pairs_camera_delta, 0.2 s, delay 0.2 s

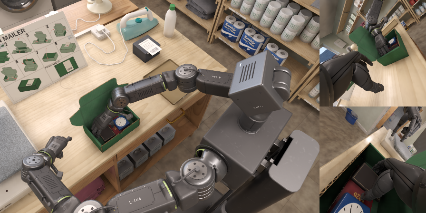R -252 112 1178, -12 52 84, -75 51 -42, 68, tips 12 -2 104, 17 80 106, 3 79 105, -10 80 103, -23 80 89. L -375 164 1021, -8 25 97, -38 89 -26, 40, tips 12 -3 105, 13 -75 105, 5 -37 62, -8 -34 55, -18 -33 50. Base. Camera 1945, 9 -56 -83

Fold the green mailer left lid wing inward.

R: position x=+5 y=-13 z=-17 rotation rx=+0.0 ry=+1.1 rz=+0.5 grip=+7 thumb thumb_x=+0 thumb_y=-5 thumb_z=+0 index index_x=+0 index_y=+6 index_z=+0 middle middle_x=+0 middle_y=+6 middle_z=+0 ring ring_x=+0 ring_y=+6 ring_z=+0 little little_x=+0 little_y=+4 little_z=-2 | L: position x=+0 y=+0 z=+0 grip=-1 thumb thumb_x=+0 thumb_y=+0 thumb_z=+0 index index_x=+0 index_y=+0 index_z=+0 middle middle_x=+0 middle_y=+0 middle_z=+1 ring ring_x=+0 ring_y=+0 ring_z=+0 little little_x=+0 little_y=+0 little_z=+0 | base forward=+0 left=+0 turn_left=+0.0
